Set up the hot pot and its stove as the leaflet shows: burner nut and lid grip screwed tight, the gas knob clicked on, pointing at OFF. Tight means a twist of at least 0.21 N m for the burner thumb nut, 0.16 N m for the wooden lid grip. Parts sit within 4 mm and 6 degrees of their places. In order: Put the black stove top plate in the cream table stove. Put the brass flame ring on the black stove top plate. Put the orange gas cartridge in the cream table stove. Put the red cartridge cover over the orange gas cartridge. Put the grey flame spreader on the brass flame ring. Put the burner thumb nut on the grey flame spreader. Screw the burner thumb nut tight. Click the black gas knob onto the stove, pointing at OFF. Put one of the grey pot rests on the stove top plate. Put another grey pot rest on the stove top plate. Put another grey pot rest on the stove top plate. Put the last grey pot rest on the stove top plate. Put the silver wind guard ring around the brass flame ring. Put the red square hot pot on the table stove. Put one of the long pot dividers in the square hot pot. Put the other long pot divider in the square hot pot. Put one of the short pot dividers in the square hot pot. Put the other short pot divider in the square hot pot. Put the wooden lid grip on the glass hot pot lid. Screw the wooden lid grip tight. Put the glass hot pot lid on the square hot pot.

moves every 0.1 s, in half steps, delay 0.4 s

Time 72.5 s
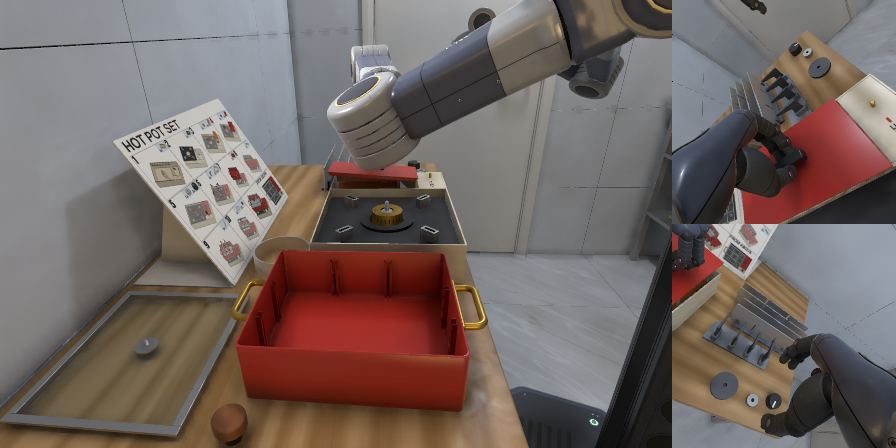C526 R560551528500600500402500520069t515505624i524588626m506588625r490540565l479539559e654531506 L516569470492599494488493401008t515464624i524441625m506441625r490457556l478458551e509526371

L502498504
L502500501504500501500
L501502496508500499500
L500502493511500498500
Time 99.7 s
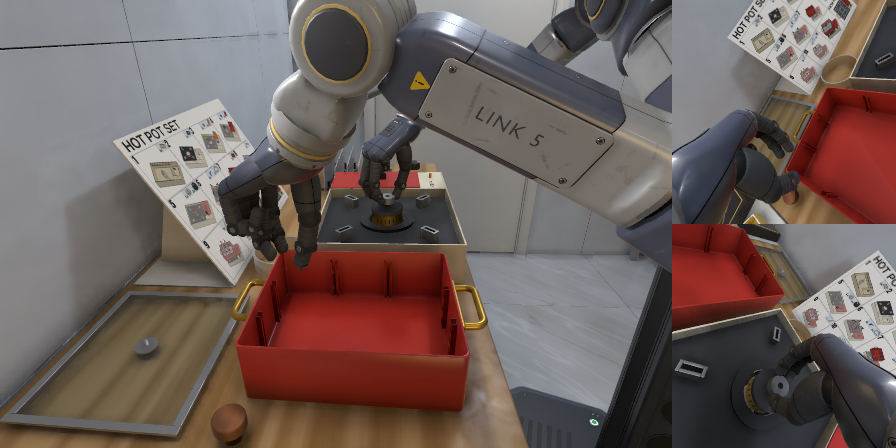C526 R519570424499600501408500461020t515529624i524564625m506564625r490543556l478542551e588543494 L482551341500600500574500433024t515473624i524434625m507434625r490460566l479461560e564534295

R502504501500502500500
R503502500500520500500
R503500500499536502500
R502498501499536502500
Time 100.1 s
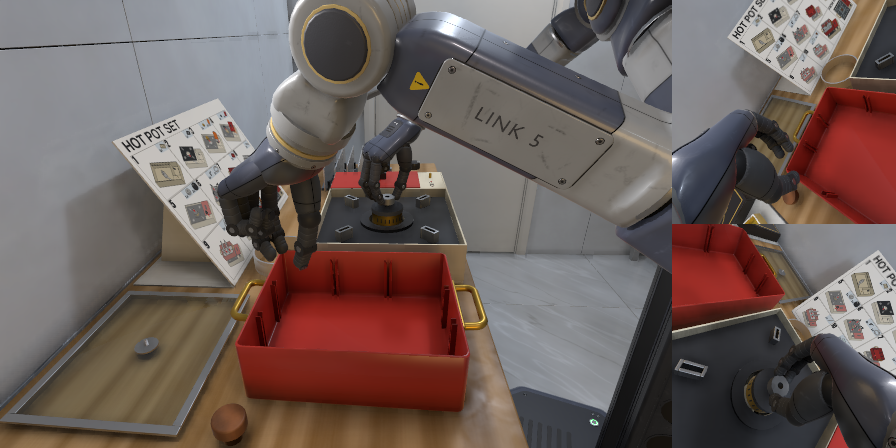C526 R519570424499600501408500461020t515529624i524564625m506564625r490543556l478542551e588543494 L482551341500600500574500433024t515473624i524434625m507434625r490460566l479461560e564534295

R502498501500532500500
R502498501500532500500e483502482
R502498501500530500500
R502498501500530500500
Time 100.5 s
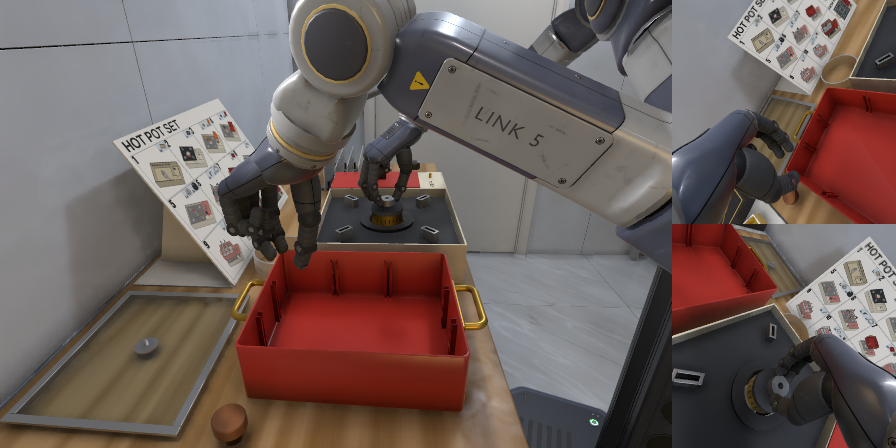C526 R518571424499600501402499481020t515529624i524564625m506564625r490543556l478542551e588546490 L482551341500600500574500433024t515473624i524434625m507434625r490460566l479461560e564534295

R500498503498534499500
R500498503498556499500
R500498503500578500500e456498439
R502498501503588500500
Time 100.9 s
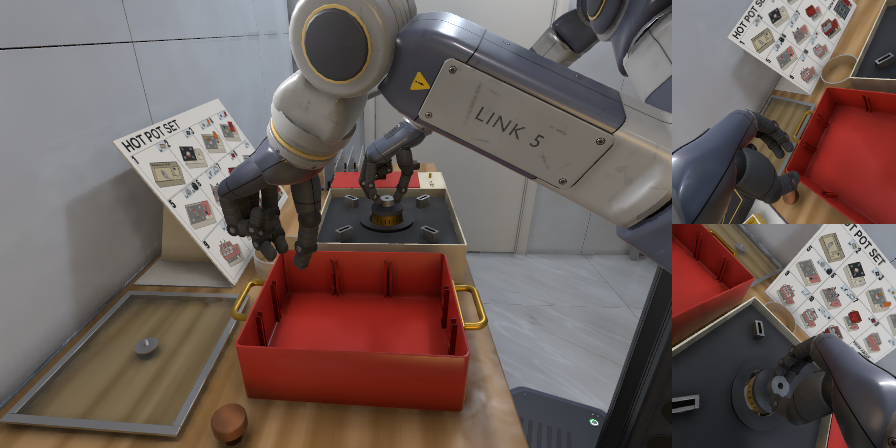C526 R518571424500600501400500501020t515529624i524564625m506564625r490543556l478542551e585547485 L482551341500600500574500433024t515473624i524434625m507434625r490460566l479461560e564534295

R502498501502584501500t501510498i499495499m500496499
R502498501500552500500t500504499i500499499m500499499
R502498501500518500500t501500500i500501500m500501500
Rt501498500i500503500m500502500
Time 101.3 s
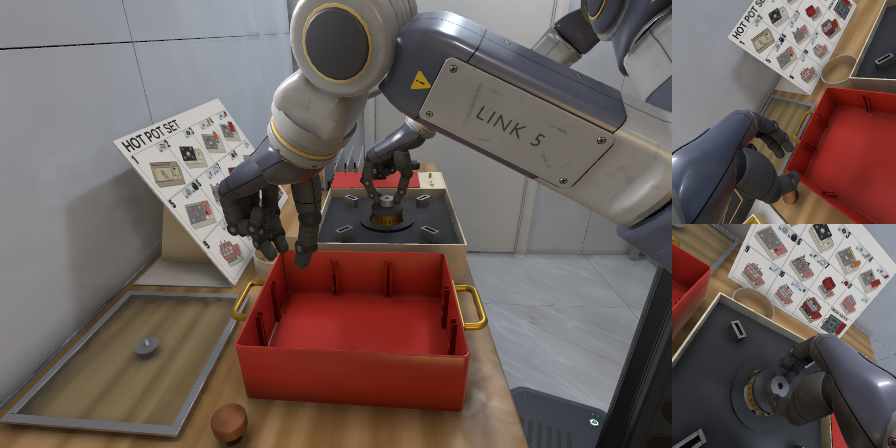C526 R518571424500600500412500547020t515529624i524564625m506563625r490543556l478542551e577548473 L482551341500600500574500433024t515473624i524434625m507434625r490460566l479461560e564533295

Rt501497500i500504500m500503500
Ri500504500m500504500
Rt501498500m500503500
Rt500499500m500502500r500499502l500499501
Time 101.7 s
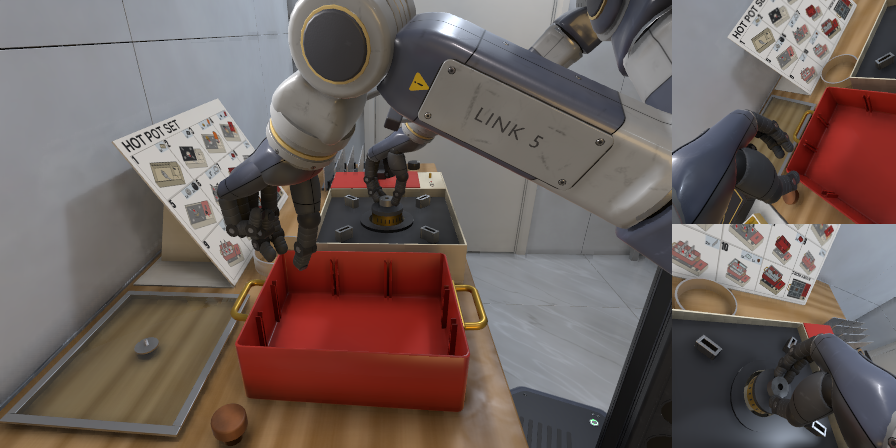C526 R518570424500600500432500573024t515526624i524565625m506565625r490543556l478542551e574547467 L482551341500600500574500433024t515473624i524434625m507434625r490460566l479461560e564534295

R502500501500492500500m500501500r500498504l501498503
R503500502500456500500m500501500r500499503l501498506e517500540
R503500502500416500500r500499506l501499504
R503498502500398500500i500501500r500499505e551502581
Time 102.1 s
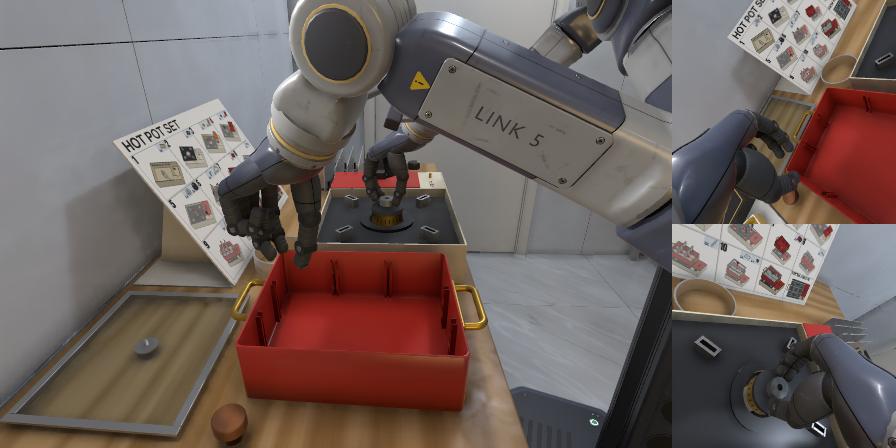C526 R518570424500600500432500573030t515524624i524569625m506569625r490543556l478542551e574547467 L482551341500600500574500433024t515473624i524434625m507434625r490460566l479461560e564534295

R504498501498396499500l500500502
R503498500498396499500r500500502e546484575
R503498500499396502500r500500502
R503498500499398502500r500500502l500500502
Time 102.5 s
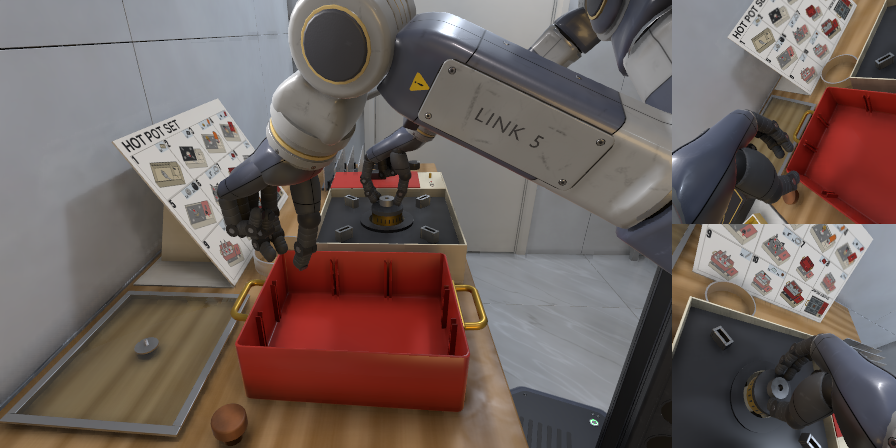C526 R518571424501600501407500537031t515524624i524569625m506569625r490541561l479540556e581548480 L482551341500600500574500433024t515473624i524434625m507434625r490460566l479461560e564534295

R502498501497400500500
R500498503497402500500
R500498503497402500500
R502498501498398499500l501499501
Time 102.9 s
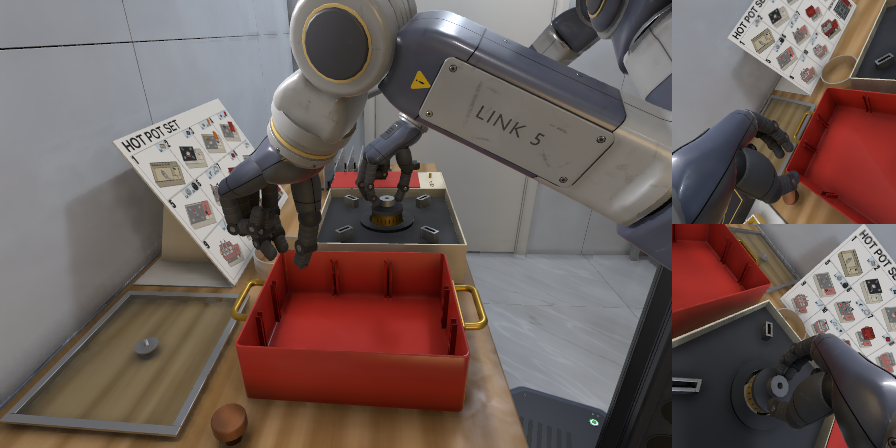C526 R518571424500600502409501460031t515524624i524570625m506569625r490540565l478540558e588542494 L482551341500600500574500433024t515473624i524434625m507434625r490460566l479461560e564533295

R501496498498396499500t500502500i500499500m500498500
R501496498498396499500t500505500i500496500m500495500
R503498500497396500500e423456452
R503498500497396500500t500504500i500496500m500495500
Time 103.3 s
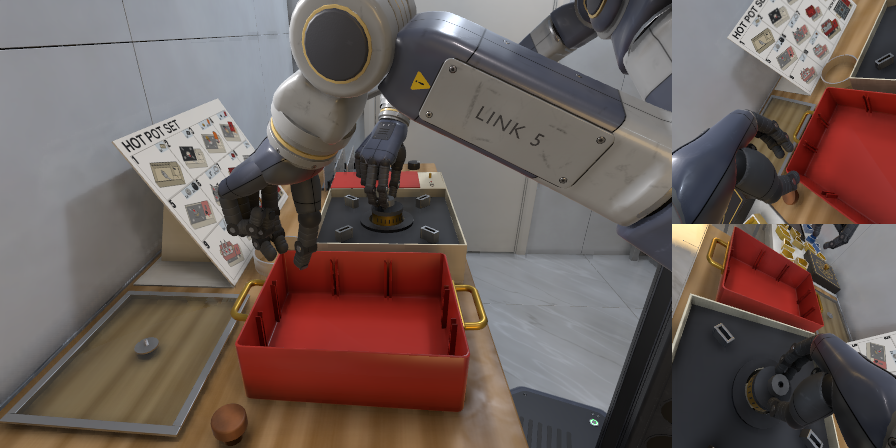C526 R518571425500600501471501404031t515524624i524570625m506569625r490540566l478540559e581533498 L482551341500600500574500433024t515473624i524434625m507434625r490460566l479461560e564533295

R502498501500400500500t500501500i500496500m500501500
R502498501500432500500t500501500i499500500m500499500
R503498502500478500500t500506498i499497499m500497498r500500499l500500499
R505500504502532501500t501512497i499495499m500494498r500500497l500500497e518508526
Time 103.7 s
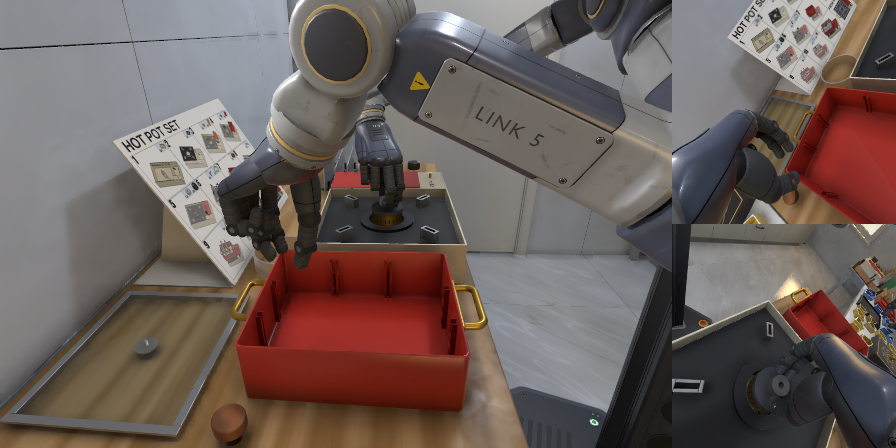C526 R518571424500600500540500408024t515528624i524567625m506566625r490540566l479539560e565524488 L482551341500600500574500433024t515473624i524434625m507434625r490460566l479461560e564534295

R505500504502578501500t500509498i500496499l501500497
R503500502500600500500t502509498i500495499r500500497
R503500502500606500500t503510497m499494498r500500497l501501497e574542561
R502498501499606502500t504512497i499494499m499493498
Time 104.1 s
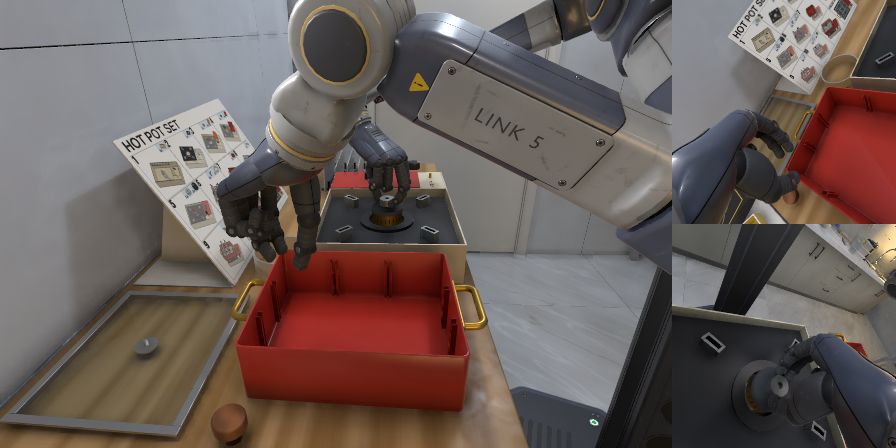C526 R518571424500600500564500424021t514529624i523566625m506565625r490540565l479539559e561521484 L482551341500600500574500433024t515473624i524434625m507434625r490460566l479461560e564534295

R502500501499604502500t504511497i499494498r500500497
R503500500499602502500t503512497i499492498m500492498r500500497l500500498
R503498500499598502500m500493498l500500498
R503498500500596500500
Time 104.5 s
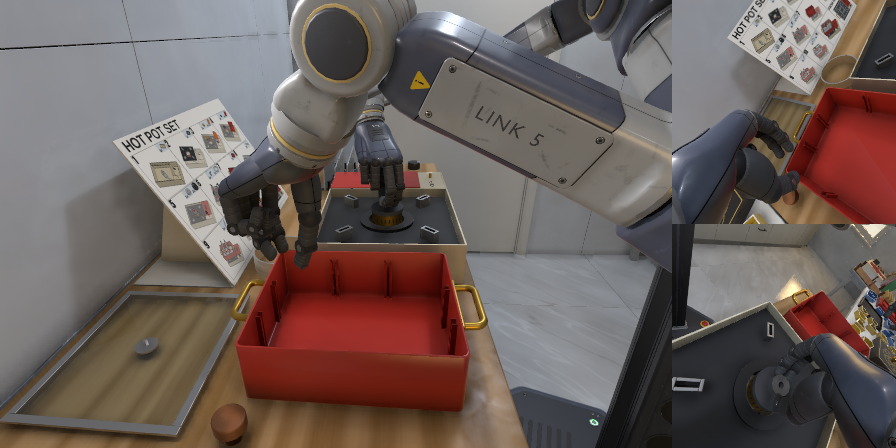C526 R518571425500600501503501400020t514531624i524566625m506565625r490540562l479539556e577530497 L482551341500600500574500433024t515473624i524434625m507434625r490460566l479461560e564534295

R503498500500594500500r500501498l500501498
R503500500502596501500
R503500500502600501500e481532446
R500498500502604501500t503513496m500495498r499501499l500501499
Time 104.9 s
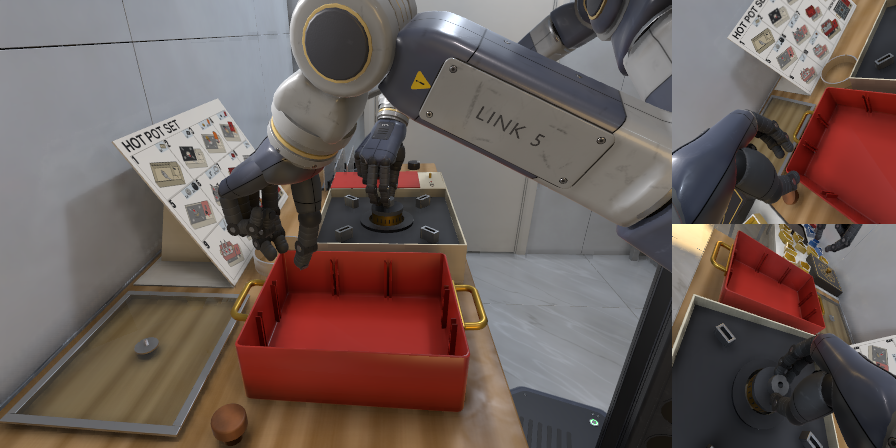C526 R518571425501600500426501433019t515530624i524565625m506563625r490540559l479540553e587538499 L482551341500600500574500433024t515473624i524434625m507434625r490460566l479461560e564534295

R500500500502604501500
R500500500502604501500e444506418
R500498500502606501500t503515496r500502499
R502498501502586501500
